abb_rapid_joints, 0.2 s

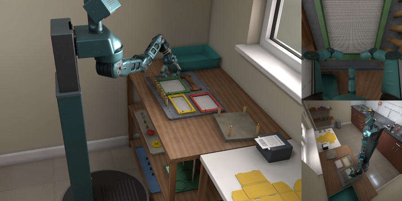R joints -51 63 44 -41 -98 -110, 505 411 43, 0 -4 -100, -88 47 -2, 46, tips 0 -32 136, 27 16 136, -27 16 137. Torso joints 479. Base. Camera -92 -1473 1056, 21 83 -52, 97 -24 0
MoveAbsJ [-51.3,62.9,44.2,-40.9,-97.5,-110.4], vmax, fine, tool0;
g_MoveTo 46.3;
Set_thumb [0.0,-31.5,136.3];
Set_index [27.2,15.7,136.1];
Set_middle [-27.1,15.7,136.6];
Set_torso [478.6];
Set_base [0.0,0.0,0.0];

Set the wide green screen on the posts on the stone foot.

MoveAbsJ [-51.6,62.9,42.4,-40.8,-96.7,-108.7], vmax, fine, tool0;
Set_thumb [0.0,-31.4,136.3];
Set_index [27.6,15.3,136.0];
Set_middle [-27.0,16.0,136.5];
Set_base [0.2,0.0,0.0];
